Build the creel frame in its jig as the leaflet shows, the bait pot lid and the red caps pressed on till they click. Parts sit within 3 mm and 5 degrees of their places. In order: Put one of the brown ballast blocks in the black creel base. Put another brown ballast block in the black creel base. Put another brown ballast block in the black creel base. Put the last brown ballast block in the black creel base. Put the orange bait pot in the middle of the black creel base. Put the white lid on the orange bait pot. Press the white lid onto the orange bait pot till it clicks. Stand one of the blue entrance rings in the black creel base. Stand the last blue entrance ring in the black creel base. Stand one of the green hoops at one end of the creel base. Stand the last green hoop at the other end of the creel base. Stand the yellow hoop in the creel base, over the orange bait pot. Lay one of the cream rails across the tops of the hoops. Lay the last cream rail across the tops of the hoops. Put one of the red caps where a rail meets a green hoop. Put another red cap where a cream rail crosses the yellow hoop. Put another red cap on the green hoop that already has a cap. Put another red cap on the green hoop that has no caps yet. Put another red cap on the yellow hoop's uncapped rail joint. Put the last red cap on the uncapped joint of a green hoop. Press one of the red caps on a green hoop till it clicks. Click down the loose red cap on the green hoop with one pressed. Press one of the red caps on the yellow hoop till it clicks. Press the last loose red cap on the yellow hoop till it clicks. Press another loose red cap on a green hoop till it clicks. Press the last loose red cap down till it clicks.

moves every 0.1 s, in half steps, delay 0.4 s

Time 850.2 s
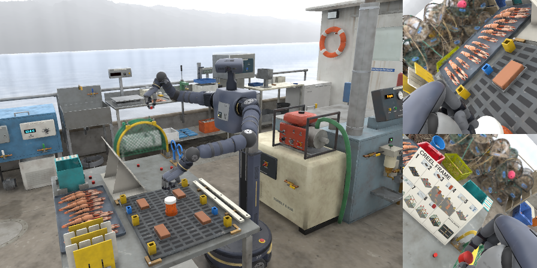C517 R410602749500600500419500441005t515533624i515561625m507545564r490541558l478541552e446597830 L454674578490599501597510522000t521456580i517453624m506456575r490460566l478461560e555620610

L502532499i500498501
L501528497
L504536499i499498501
L506546498i499497501
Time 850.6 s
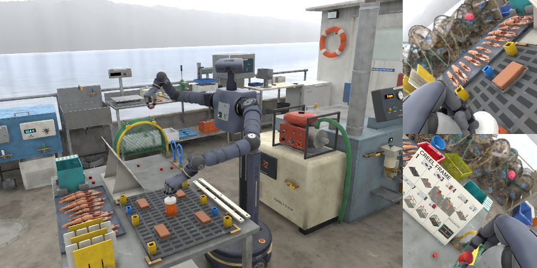C517 R410602749500600500419500442005t515533624i515561625m507545564r490541558l478541552e446597830 L455681577479598502595520522000t521456580i518454624m506456575r490460566l478461560e560625611

L505548496i499496501
L505548496502502493500
L506536498
L504516501i499496502
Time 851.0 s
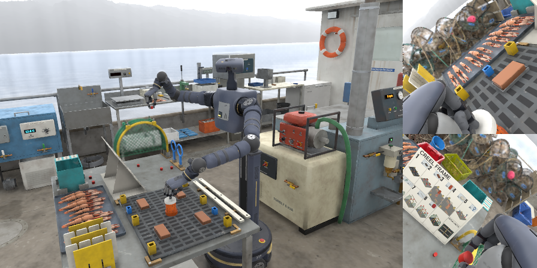C517 R411601750500600500419500441005t515533624i515561625m507545564r490541558l478541552e446596830 L454682577476597502595523523000t521456580i518455624m506456575r490460566l478461560e559627612

L501490502i499496502e506480492
L499464503
L498446501
L501448504i500501500
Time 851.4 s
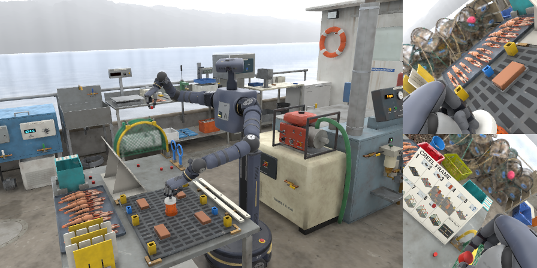C517 R411601750500600500419500442005t515533624i515561625m507545564r490541558l478541552e446597830 L454682577476597502595522522000t521456580i518454624m506456575r490460566l478461560e559628612

L503464503
L500484500
hold
hold
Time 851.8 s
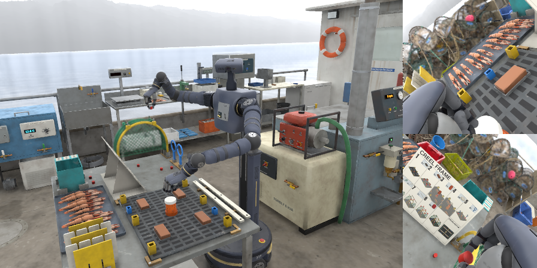C517 R410602749500600500419500441005t515533624i515561625m507545564r490541558l478541552e445596830 L455675577479598503595520522000t521456580i517452625m506456575r490460566l478461560e561623610

hold
Lt500500502i500497501
Lt499501515i499483504m500500511
Lt497517537i501463504m499487533
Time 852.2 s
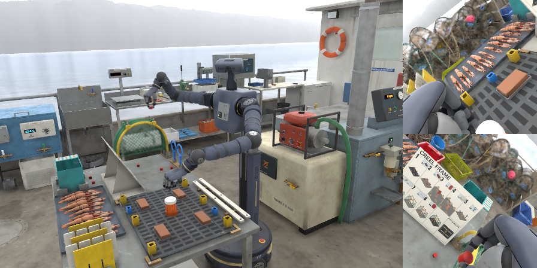C517 R410601749500600500419500442005t515533624i515561625m507545564r490541558l478541552e446596830 L455672577479598503595520522000t521456580i517452625m506456575r490460566l478461560e561622609

Lt495545541i504457501m499457547l501500500
Lt495551526i505465497m501443537
Lt497539506i506478496m501458516
Lt499518497i504487496m501477501
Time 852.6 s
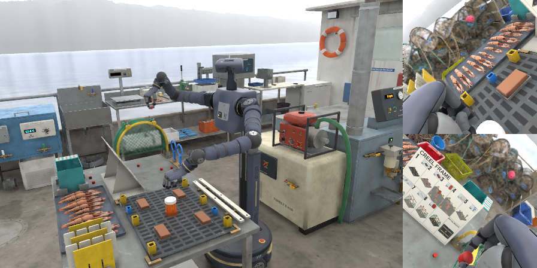C517 R410601749500600500419500441005t515533624i515561625m507545564r490541558l478541552e446596830 L455672577479598503595520522000t521456590i516441627m506457582r490460566l478461560e561622609

Lt500508498m501489499
hold
L501500502t500493502i500501500m500505501
L503500522504500499500t500482502i500509500m500513501
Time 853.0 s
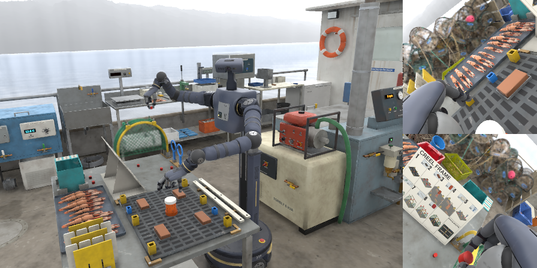C517 R410602749500600500419500441005t515533624i515561625m507545564r490541558l478541552e446596830 L455672577479598503595520522091t515507624i522401626m506402626r490460566l478461560e561622609

L505500547508498499500t500484501m500512500
L506500572511496501500t500489500m500511500
L508500590515496499500t500491500i500507499m500511500
L508500599516496499500t500487500i500510500m500512500
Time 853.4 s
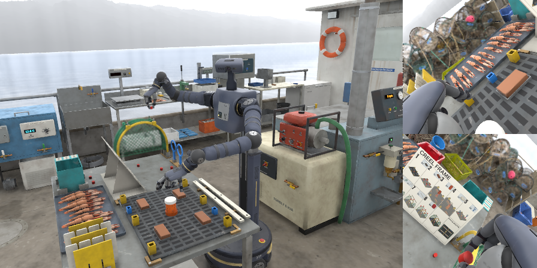C517 R410602749500600500419500442005t515533624i515561625m507545564r490541558l478541552e446596830 L455672578479598503595520522094t515508624i523401626m506398626r490460566l478461560e561622609

L507500601517496500500i500510500m500512500e523498499
L508502603519496500500t500491500i500511500m500512500e521498499
L508500603519496500500t500492500i500511500m500506500
L510500602517496500500t500498500i500507500m500506500
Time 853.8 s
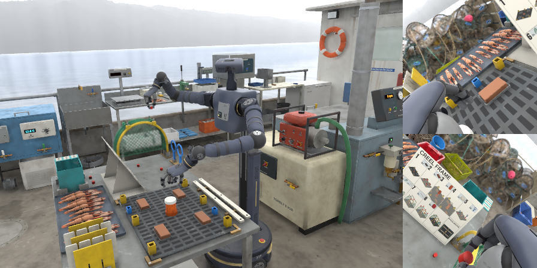C517 R410602749500600500419500442005t515533624i515561625m507545564r490541558l478541552e446596830 L456672595479597511595517526063t515491625i523412626m506414626r490460566l478461560e567621609

L510500602517496500500t500497500i500506500
L508500603519496500500t500497499i500503499m500504499r500500499
L508502603519496500500t500498500m500501500
L508502603518496502500i500501500
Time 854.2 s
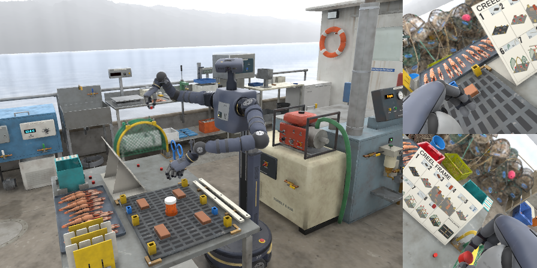C517 R410602749500600500419500441005t515533624i515561625m507545564r490541558l478541552e446596830 L458672618478595523594514531038t515479625i523426626m506426626r490460566l478461560e571621609

L508500603518496502500
L508500603517498500500
L510502602517498500500
L510502602518496502500e482540521
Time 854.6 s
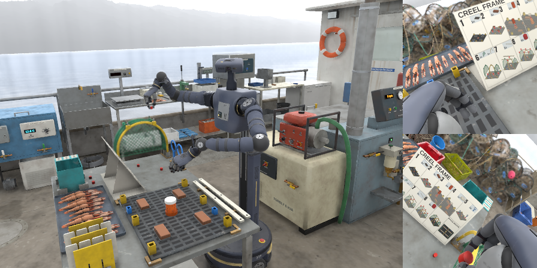C517 R410602749500600500419500441005t515533624i515561625m507545564r490541558l478541552e446596830 L460672641476591534593510536032t515477624i523430625m506430625r490460566l478461560e571626610

L510502602518496502500e479544526
L508502603516496503500e477552533
L508502603516496503500e476556540
L510502604518496502500e475558544
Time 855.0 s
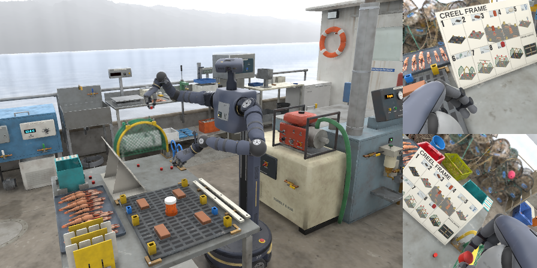C517 R410602749500600500419500442005t515533624i515561625m507545564r490541558l478541552e446596830 L461672664474586545592507540032t515477625i523430626m506429626r490460566l478461560e569634614

L510502602518496502500e477560550
L508502597516496503500e479558556
L509502588514496504500e481552555
L508502571511498502500e486540547
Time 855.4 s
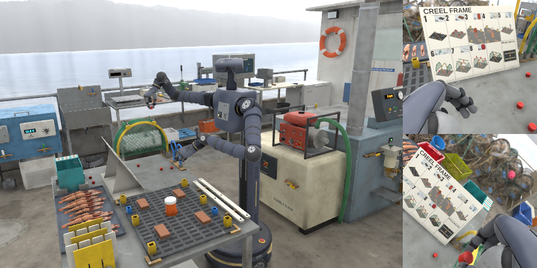C517 R410602749500600500419500441005t515533624i515561625m507545564r490541558l478541552e446596830 L463672686471579554590504543032t515477625i523430626m506429626r490460566l478461560e564645621

L504502549507498502500
L502502525
L503500508
hold
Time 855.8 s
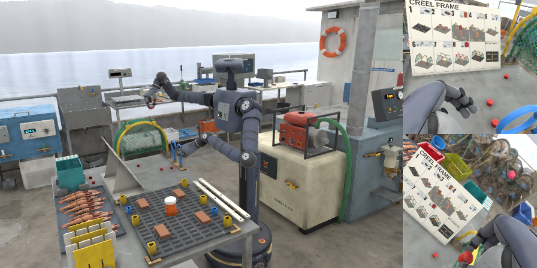C517 R410602749500600500419500442005t515533624i515561625m507545564r490541558l478541552e446596830 L465672707467571562589500546032t515477625i523430626m506429626r490460566l478461560e559657632

hold
L491514511t500496500i500504500m500504500
L484530527t500495499i500502499m500503499
L479540537502500499500t500497500i500503500m500503500
L475542538t500495499i500502500m500503499l501500499
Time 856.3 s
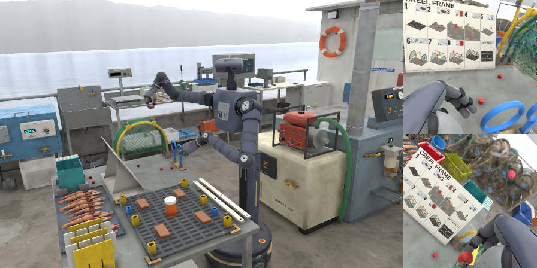C517 R410602749500600500419500441005t515533624i515561625m507545564r490541558l478541552e446596830 L465672712466570563588500547032t515477625i523430626m506429626r490460566l478461560e558661637

L477542538t499500500i500501500m500501500l501500500
L480538534e484516533
L486530526r500500501e487510524
L491520518t500501500
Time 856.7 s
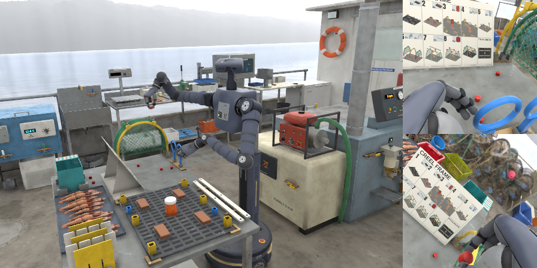C517 R410602749500600500419500442005t515533624i515561625m507545564r490541558l478541552e446596830 L462677717466569564588500547026t516473624i523433625m506433625r490460566l478461560e556665642

L497510510
hold
hold
hold
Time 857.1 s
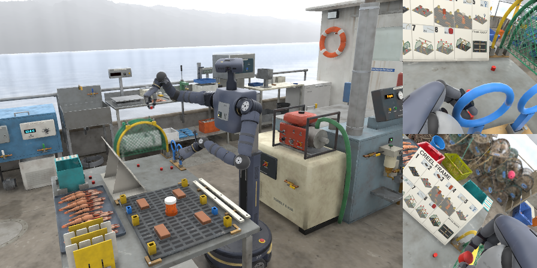C517 R410602749500600500419500442005t515533624i515561625m507545564r490541558l478541552e446596830 L458685724466569564588500547024t515472624i523434625m506434625r490460566l479461560e553668650

L500500500
Lt500495500i500504500m500505500
hold
Li500504500m500505500
Lt500496500i500504500m500505500
Lt500496500i500504500m500505500
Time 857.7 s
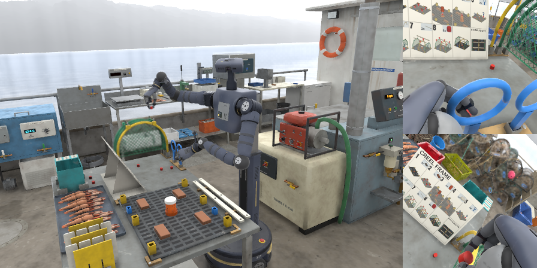C517 R410602749500600500419500441005t515533624i515561625m507545564r490541558l478541552e446596830 L457687725466569564588500547024t515473624i523434625m506434625r490460566l479461560e553669651

Lt500496500i500504500m500505500
Lt500501500i500504500m500501500
Li500505500
Lt500495499i500501500m500503499
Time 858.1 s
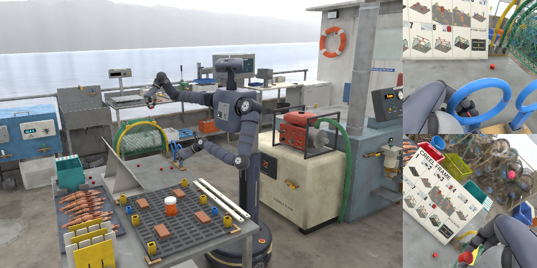C517 R410602749500600500419500442005t515533624i515561625m507545564r490541558l478541552e446596830 L457687725466569564588500547014t515468624i523439625m506440625r490460566l479461560e553669651

Lt501484495i499503498m500507497r500500498l500499498
Lt502476491i498507496m499510495r500500497l501500497
Lt503476491i498510496m499512494r500500497l501500497
Lt503478492r500500497l501500497
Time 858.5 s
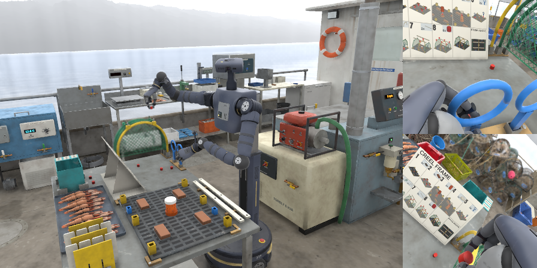C517 R410602749500600500419500442005t515533624i515561625m507545564r490541558l478541552e446596830 L457687725466569564588500547011t515468625i524443626m506442626r490460566l479461560e553669651

Lr500500497
Lr500500497l500500498
Lr500500497l500500498
hold
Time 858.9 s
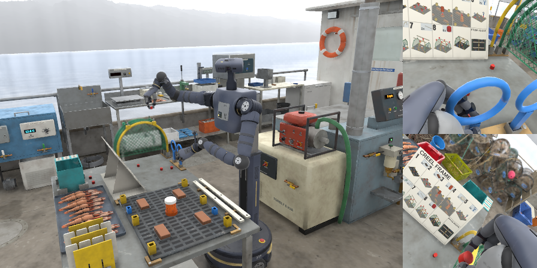C517 R410602749500600500419500442005t515533624i515561625m507545564r490541558l478541552e446596830 L457687725466569564588500547007t515464624i523443625m507443625r490460563l479461557e553669651

L500488500r500499497l500499498
L500468500
L500452500
L502446499r500499499l500499499
L503444484e482482479
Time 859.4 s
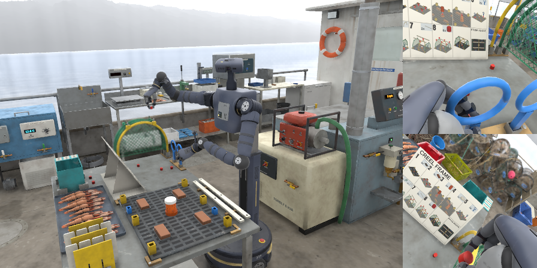C517 R410602749500600500419500442005t515533624i515561625m507545564r490541558l478541552e446596830 L457687725466569564588500547007t515464624i523443625m507443625r490460559l479461554e553669651

L505442458e491472456
L508450432t502479492r500499499l500499499e511466439
L514468411e534460427
L516480397e552454423
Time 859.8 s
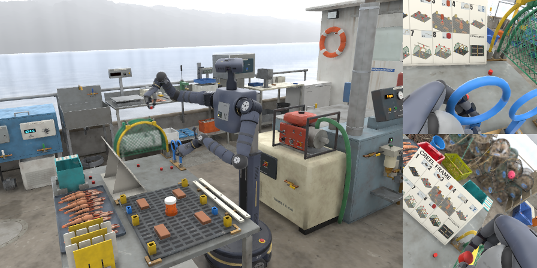C517 R410602749500600500419500442005t515533624i515561625m507545564r490541558l478541552e446596830 L457678725466569564588500547007t515464624i523443625m507443625r490459557l478460552e550668650

L516482393r499499499e559448425
L517484395e560442429
L516484397e560438435
L515484396e560434441
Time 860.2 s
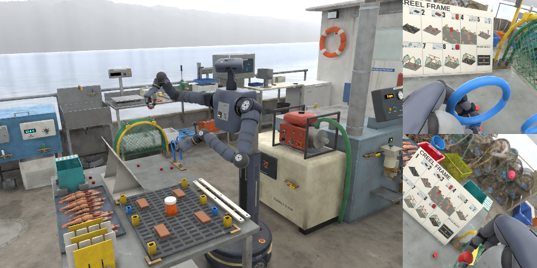C517 R410602749500600500419500441005t515533624i515561625m507545564r490541558l478541552e446596830 L459668712466569564588500547007t515464624i523443625m507443625r490458556l478458551e552660638

L517482395
L519484396
L521486395
L524486397
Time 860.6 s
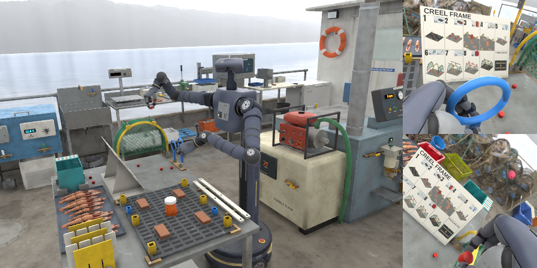C517 R410602749500600500419500441005t515533624i515561625m507545564r490541558l478541552e446596830 L463664689466569564588500547007t515464624i523443625m507443625r490457556l478458551e565648623

L526486398
L529490399
L531492399
L533492400
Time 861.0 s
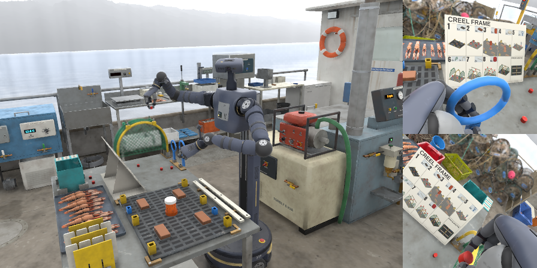C517 R410602749500600500419500441005t515533624i515561625m507545564r490541558l478541552e446596830 L467661666467569564588499547007t515464624i523443625m507443625r490457556l478458551e578633613

L536492401501500502500
L538494402
L540494402500500500500
L541498404
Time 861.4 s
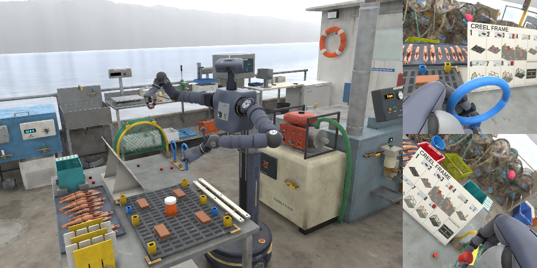C517 R410602749500600500419500441005t515533624i515561625m507545564r490541558l478541552e446596830 L473659644467569564588500547007t515464624i523443625m507443625r490457556l478458551e590620610

L542500405
L545506404
L549510407e509490501
L551514409
